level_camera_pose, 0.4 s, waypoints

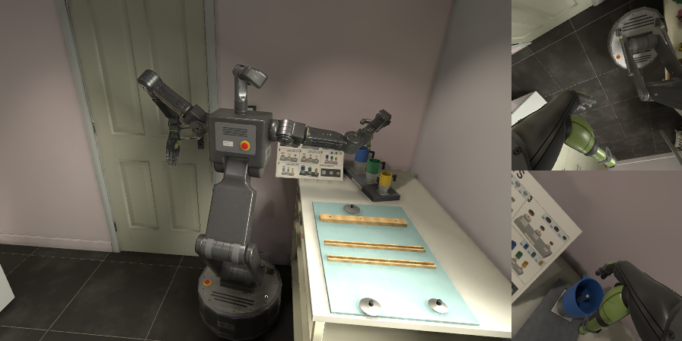R 645 588 1643, 0 100 1, -17 -1 99, 94, tips 15 -8 124, 24 101 125, 6 102 125, -10 40 66, -21 39 60. L -429 623 1513, 12 30 -95, 19 -94 -27, 96, tips 15 12 123, 21 -106 124, 4 -106 125, -13 -107 122, -28 -104 102. Base. Camera 785, 1 42 91, 100 -2 0
R661647661500600501483499599094t500500500i500500500m500500500r500500500l500500500 L393656628512530405519406473096t500500500i500500500m500500500r500500500l500500500 B500500500

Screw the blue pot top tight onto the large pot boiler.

R661651661500600501483499599094m500501500
